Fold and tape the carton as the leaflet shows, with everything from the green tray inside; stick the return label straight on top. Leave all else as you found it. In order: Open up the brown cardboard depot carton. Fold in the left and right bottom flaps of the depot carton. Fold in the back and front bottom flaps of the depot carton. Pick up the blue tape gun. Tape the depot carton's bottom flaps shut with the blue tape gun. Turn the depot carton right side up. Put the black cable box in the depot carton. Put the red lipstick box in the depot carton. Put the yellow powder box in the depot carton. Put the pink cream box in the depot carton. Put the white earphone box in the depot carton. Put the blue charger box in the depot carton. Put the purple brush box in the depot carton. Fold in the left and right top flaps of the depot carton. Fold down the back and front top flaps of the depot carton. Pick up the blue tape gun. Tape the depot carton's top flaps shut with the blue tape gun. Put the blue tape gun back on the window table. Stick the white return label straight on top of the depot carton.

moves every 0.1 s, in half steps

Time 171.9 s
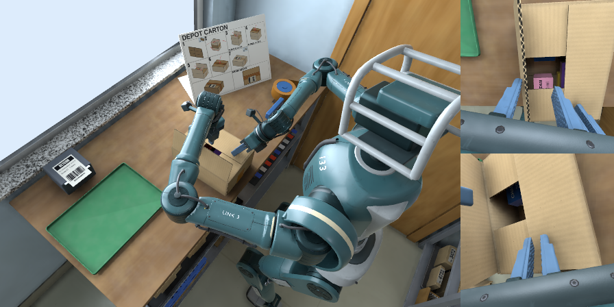C555 R524731406440580494549542576012e603683469 L497718404495600503576502565046e486672329

L524528535504502497500
L523536533509502493500
L518538527518500487500
L516540522524500482500
L511538517525500480500
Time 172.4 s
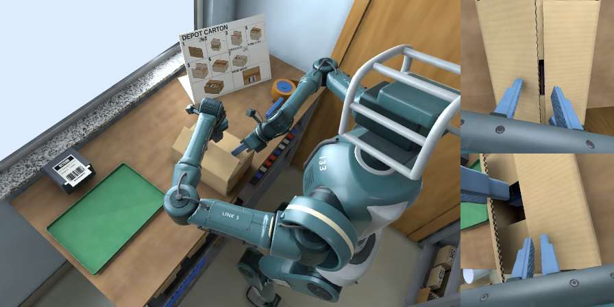C555 R524731406440580494549542576011e603683469 L502726412504598517575486564044e487678330

L508538511524500482500
L503534506520502485500
L500530502516502487500
L500520500511500492500
hold
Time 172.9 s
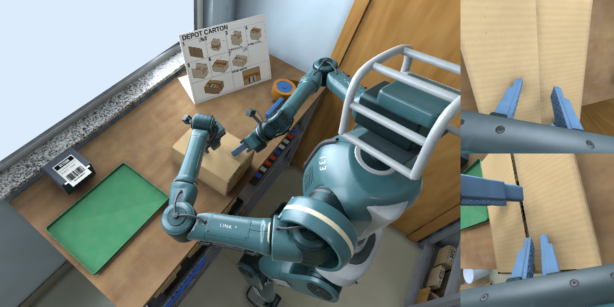C555 R524731406440580494549542576011e603683469 L503731413514594532574469560044e486686322

hold
hold
R505472509 L495474493
R511438519 L490440485
R516420528500502500500e529450518 L487422482
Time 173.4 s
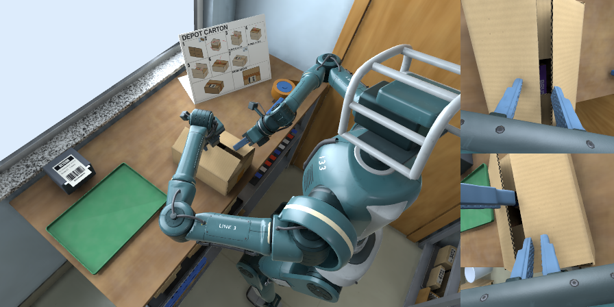C555 R526723409441580494549542576012e605680471 L502723411514594531573469560045e485683321

R522422537500506500504e540444520 L491422483500502500508
R531444556501520496500 L498440486505506507500
R540472573502534490507 L509466491508512513513
R545490584504544485500 L517482495511516517500
R550500589504550485505 L520490497511516519511
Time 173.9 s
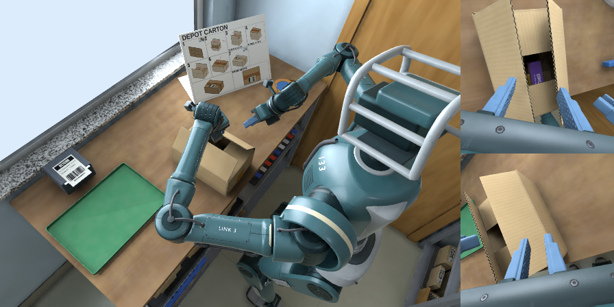C555 R536713427448585512572536560026e616670474 L504711408508593537582473551067e484677318

R551504591504552485500e537484504 L520494497511516521500
R551508593505554483506 L520496499513516520509
R555518593505554483500 L520498499513516516500
R557528592505554483505 L518500497510514515506
R557536594505554483500 L516502498508512515500
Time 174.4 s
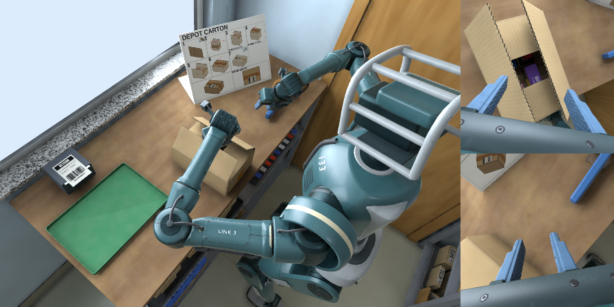C555 R550717453474590536596521516038e627669475 L509710408498589546592484536086e483677315

R557544592505552483506 L516504500508512513506
R559546592505552483500e526510500 L516504500508512513500
R559546592506552485505e522508499 L516504500508512513506
R559546590506552485500e518510499 L516504498508512513500
R560544588505552483505e508512499 L514504498508510513507
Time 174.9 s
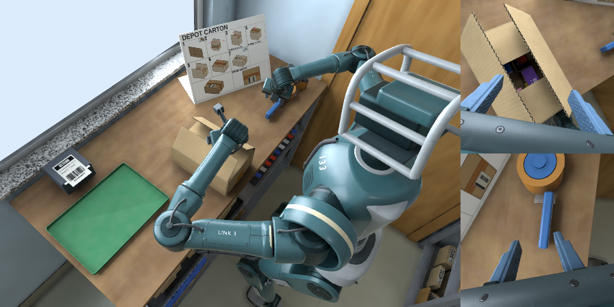C555 R566730479509589544594506467053e634672475 L514711408492584554597494524102e483678313

R558542586505552483500e502510500 L514504500508510513500
R555540579504548485500 L514504500508510513500
R534526547503530491500 L510502498505508507500
R510508515
L500500500500500500500
